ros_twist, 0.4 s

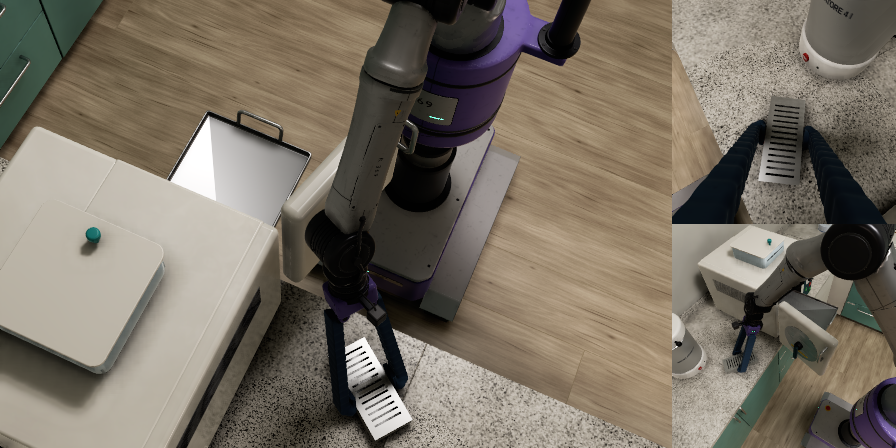R 796 138 932, 22 30 -93, 80 -60 0, 80. Camera 1247 193 2652, -39 -13 -91, -41 91 4

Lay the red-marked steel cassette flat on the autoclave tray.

twist: {linear: {x: 0.002, y: 0.000, z: 0.026}, angular: {x: 0.01, y: -0.01, z: 0.00}}
gripper: {position: 0.070}
